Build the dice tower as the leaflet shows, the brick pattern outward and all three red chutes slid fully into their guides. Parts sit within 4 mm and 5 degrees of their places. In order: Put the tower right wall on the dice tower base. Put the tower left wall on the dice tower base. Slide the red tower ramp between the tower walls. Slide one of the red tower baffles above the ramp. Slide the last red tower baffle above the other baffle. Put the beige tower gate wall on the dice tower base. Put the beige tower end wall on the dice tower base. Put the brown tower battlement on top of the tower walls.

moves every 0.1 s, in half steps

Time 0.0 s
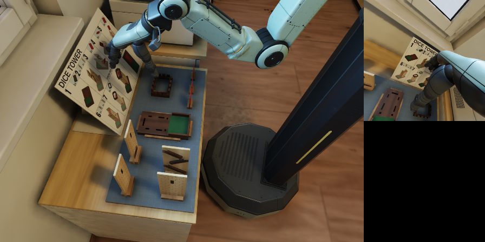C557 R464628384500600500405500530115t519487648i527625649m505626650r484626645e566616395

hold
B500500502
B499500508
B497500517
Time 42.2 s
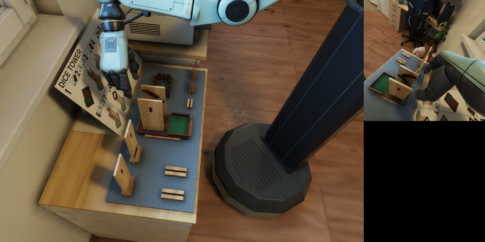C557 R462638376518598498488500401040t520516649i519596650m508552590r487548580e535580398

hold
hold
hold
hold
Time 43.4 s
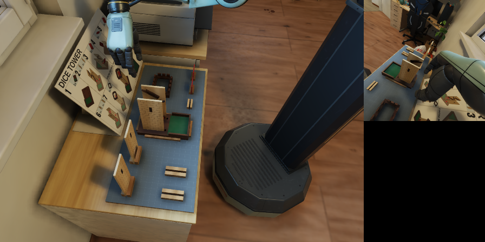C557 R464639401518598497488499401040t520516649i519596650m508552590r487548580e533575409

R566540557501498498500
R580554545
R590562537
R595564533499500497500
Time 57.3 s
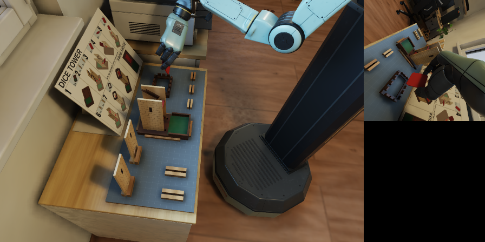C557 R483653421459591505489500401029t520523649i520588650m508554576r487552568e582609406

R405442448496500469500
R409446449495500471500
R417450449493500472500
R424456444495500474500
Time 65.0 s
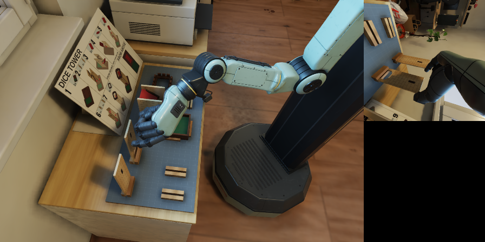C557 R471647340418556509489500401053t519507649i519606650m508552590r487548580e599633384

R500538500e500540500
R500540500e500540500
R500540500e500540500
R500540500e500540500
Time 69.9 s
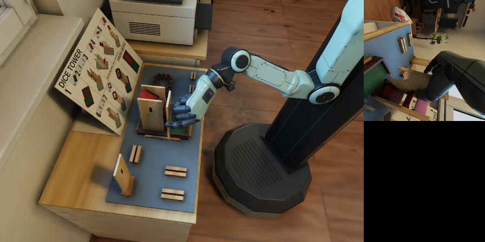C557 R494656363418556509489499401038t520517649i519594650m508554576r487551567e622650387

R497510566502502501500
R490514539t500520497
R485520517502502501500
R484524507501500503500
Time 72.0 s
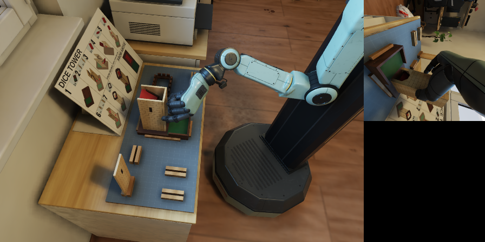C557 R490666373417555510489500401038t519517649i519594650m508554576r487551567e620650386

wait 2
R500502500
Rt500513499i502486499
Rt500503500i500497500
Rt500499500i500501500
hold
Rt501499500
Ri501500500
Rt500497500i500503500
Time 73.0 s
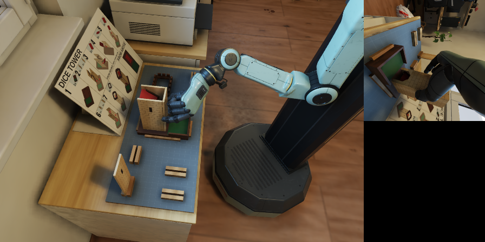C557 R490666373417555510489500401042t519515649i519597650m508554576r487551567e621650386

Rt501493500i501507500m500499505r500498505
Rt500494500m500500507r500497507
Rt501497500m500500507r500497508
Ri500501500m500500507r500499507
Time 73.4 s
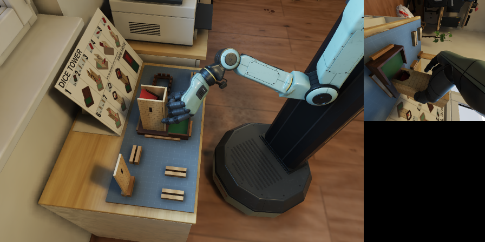C557 R490666373417555510489500401050t519509649i520603650m508554583r487548575e621650386

Ri499499500m500499506r500500505
Ri500499500m500499505r500501503
hold
Rr500500501
hold
R504498498499500497500
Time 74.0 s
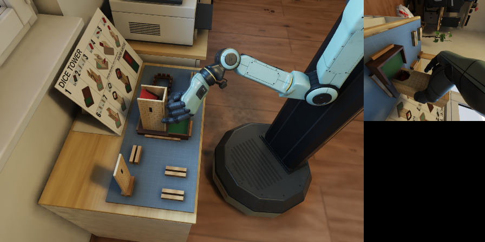C557 R490666373417555510489500401049t520509649i520603650m508552589r487548579e621650386

R516488493498502485500
R525478490494504475500t500498500i500503500
R523476486490512475500t500497500
R515480479487522475500
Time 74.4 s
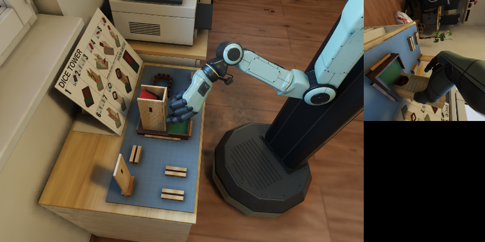C557 R495663371427567510484498401052t519508649i520605650m508552589r487548579e619650386

R503484472483532478500
R497486467481538481500
R495486466479542485500
R492486467479542485500
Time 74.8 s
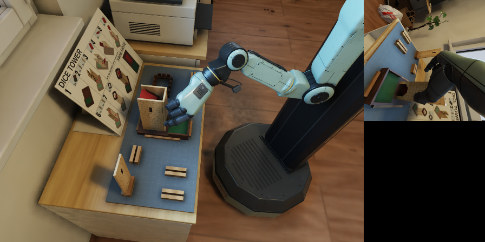C557 R495661365442579519456489411053t519507649i520605650m508552589r487548579e617650388

R492486467479542485500
R492488467479544485500
R494488468479544485500
R492486467477544484500
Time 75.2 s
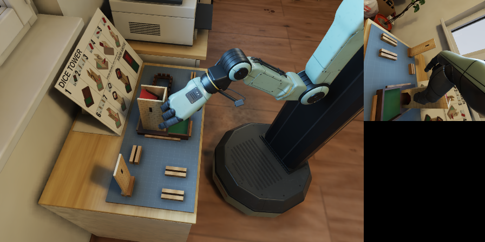C557 R494658358459589522428484432053t519507649i520605650m508552589r487548579e611650387

R491488464476548483500
R490488463476550483500
R490486463474554482500
R488486462473558483500
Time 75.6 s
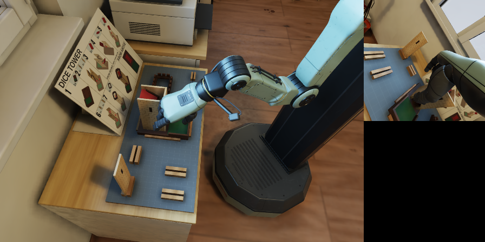C557 R493656350480597516406486468053t519507649i520605650m508552589r487548579e599649382

R485490460473560486500
R481496458474560489500
R479500459476562493500
R477504458480562497500
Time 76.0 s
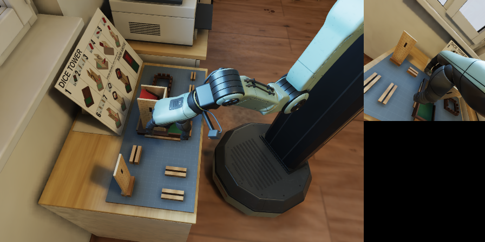C557 R490655340493600503402493517053t519507649i520605650m508552589r487548579e588646374

R474508458483564504500
R471512459484564507500
R469514460488564509500
R465516457491566511500
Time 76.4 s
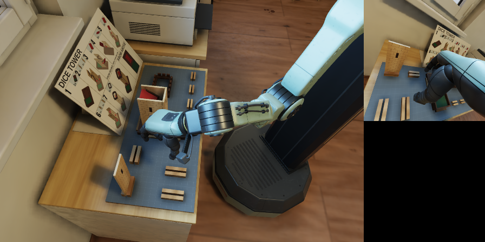C557 R484658331489599495422494562053t519507649i520605650m508552589r487548579e579642363

R463518456490566513500
R467518458490562513500
R470516461493558512500
R473514464493554512500
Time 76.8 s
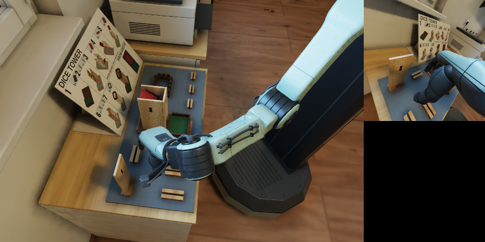C557 R476662322477597497461494592053t519507649i520605650m508552589r487548579e568632350

R473514467492548509500
R476514471493544507500
R477512472493542507500
R480508476493536507500
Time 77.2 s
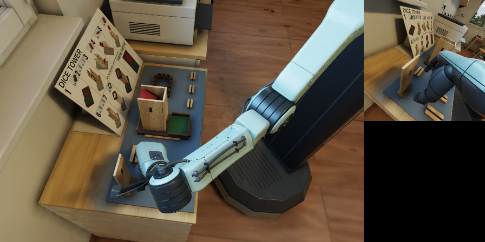C557 R470665315470595502495497600053t519507649i520605650m508552589r487548579e557620340

R485506479494530506500
R490506487496520502500
R494502494497508501500
hold
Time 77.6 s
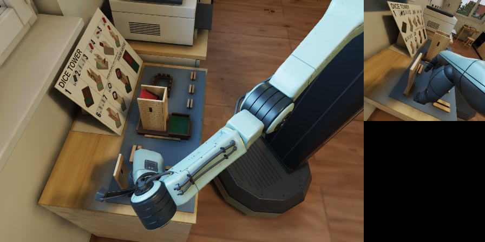C557 R467666312468595504512499599053t519507649i520605650m508552589r487548579e551611335

hold
hold
hold
R483506501t500503500i500498500
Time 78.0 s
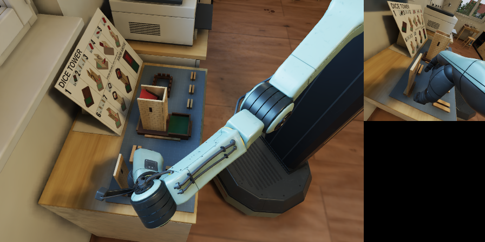C557 R467666312468595504511500599053t519507649i520605650m508552589r487548579e551612335

R466510505
R464510506t500509500i500492500m500500498r500500499
R469508504t500502500i500498500m500500501r500500501
R480504502t500505500i500495500m499500500r500501500
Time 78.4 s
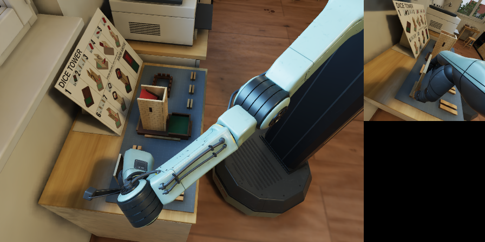C557 R460668313468595504511500599044t519513649i520600650m508552588r487548579e545603333

R493500500t500498500i500502500m500500501r500500501
hold
Rt500501500i500498500
Rt500505500i500495500
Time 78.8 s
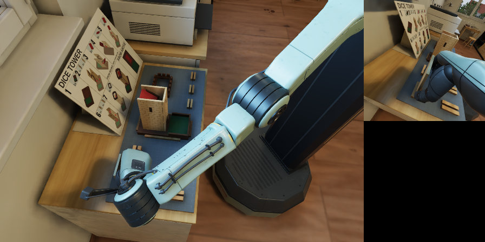C557 R459668313468595504511500599046t520512649i520600650m508552589r487548580e544602333

hold
R500500500500502500500t500505500i500495500
Rt499500500i500499500
Rt500506499i500493499m500500499r500500498
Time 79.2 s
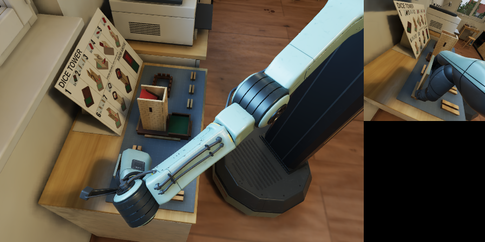C557 R459668313468595504512500599040t519516649i520596650m508552589r487548580e544601333

Rt501514499i501487499m500500496r500500496
Rt502519498i502482498
Ri502483498m500500496r500500496
Rt501519497i502481497m500500496r500500497
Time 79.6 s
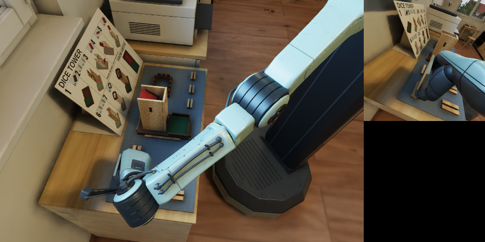C557 R459668313468595504512500599037t520517649i520595650m508552585r487548576e544601333

Rm500500496r500500497
Rm500500496r500500497
Rm500500496r500501497
R500496500
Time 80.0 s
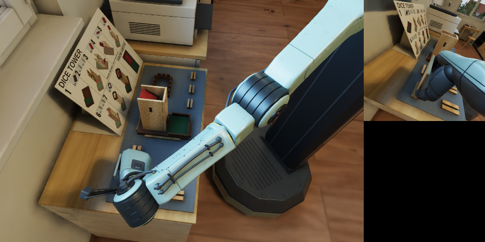C557 R459668313468595504512500599037t519517648i519595650m508553580r487549572e544601333

R500474500m500500497r500501497
R500452500500498500500
R501450503500494500500m500501498r500501498
R500460507500490500500
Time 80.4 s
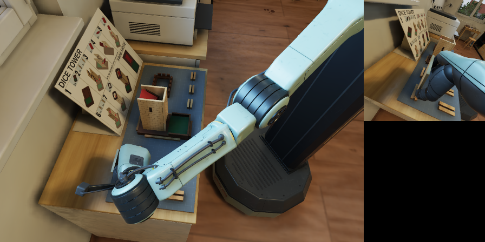C557 R459660313468595503510500600037t519517648i519595650m508553577r487550569e546605334

R497476512500478500500m500501499r500502499
R497490517500468500500
R499498521500460500500
R500500523502454501500
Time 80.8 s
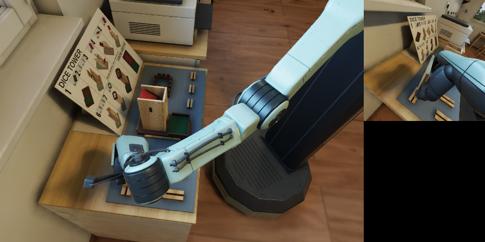C557 R459657316469595495487501599038t519517648i519595650m508554576r487552568e552616341

R498500527501450503500
R497500528499446502500
R497500528500442500500
R496500530502442501500
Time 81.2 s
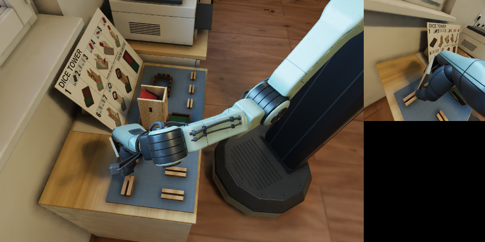C557 R458657321473595483448501585038t519517648i519595650m508554576r487552568e561630353

R496500530499442502500
R497500528499442502500
R497500528499442502500
R494500529500442500500
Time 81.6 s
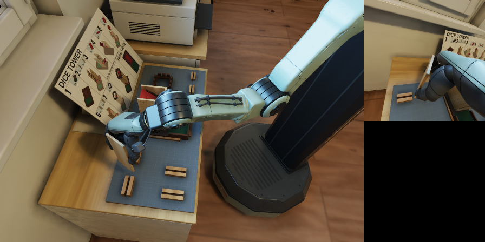C557 R458656327483595473416500554038t519517648i519595650m508554576r487552568e567637365

R494500529500442500500
R494500529497440501500
R494500532497440501500
R493500534498442499500
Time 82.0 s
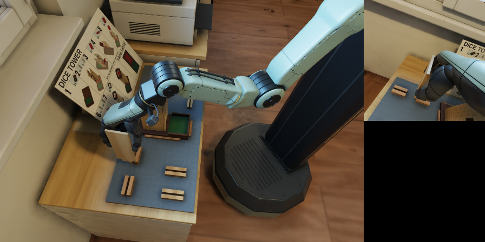C557 R457657333496595468401500512038t519517648i519595650m508554576r487552568e566638374

R492500535498442499500
R491502537498442499500
R493502538498442499500
R493502538498442499500
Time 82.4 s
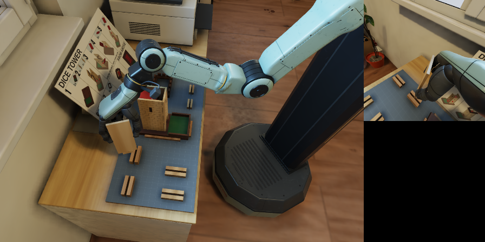C557 R456657341510595469405500468038t519517648i519595650m508554576r487552568e558634382

R492502540501440498500
R494502541501440498500
R495502539498442499500
R495502539498444499500
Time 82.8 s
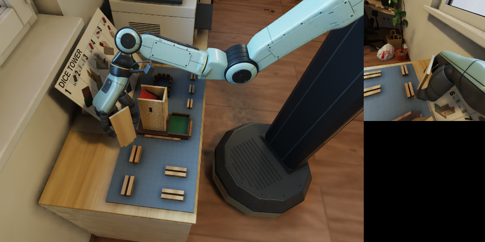C557 R455658350523595477429500429038t519517648i519595650m508554576r487552568e544624388

R495500539501446498500
R499500539501450498500
R502504543500454500500
R507506554500458500500
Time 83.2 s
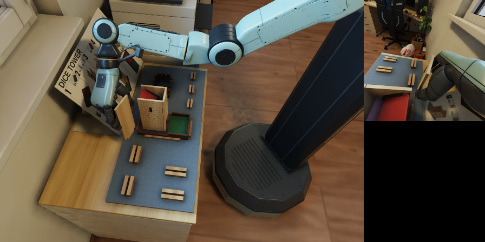C557 R455658360530594487462500408038t519517648i519595650m508554576r487552568e531610392

R515508570501460498500
R521512572499468497500
R522512556499478497500
R526510535501488498500
